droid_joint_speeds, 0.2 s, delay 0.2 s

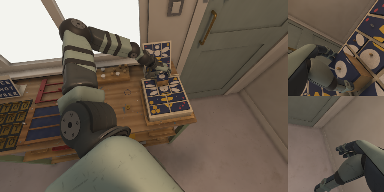R joints 153 -12 -60 123 -57 -9 -17, 430 -356 359, 0 0 -100, 100 0 0, 81, tips 13 -10 103, 18 89 104, 3 90 105, -11 90 102. L joints 124 66 26 103 12 -2 -91, 519 335 143, 14 2 -99, -83 55 -11, 65, tips 13 -1 105, 19 -78 106, 5 -78 105, -8 -36 46. Torso joints 797. Base. Head 47 58. Camera 101 51 715, 36 38 -85, 73 -69 0

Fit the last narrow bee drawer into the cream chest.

[0.00, 0.00, 0.00, 0.00, 0.00, 0.00, 0.00, 0.00, 0.000, 0.000, 0.000, 0.000, 0.000, 0.000, 0.000, 0.000, 0.000, 0.000, 0.000, 0.000, -0.10, -0.21, 0.05, -0.18, 0.09, -0.15, 0.18, 0.38, 0.000, 0.000, 0.000, 0.000, 0.000, 0.000, 0.000, 0.000, 0.000, 0.000, 0.000, 0.000, 0.000, 0.000, 0.000, 0.00, 0.00, 0.00]
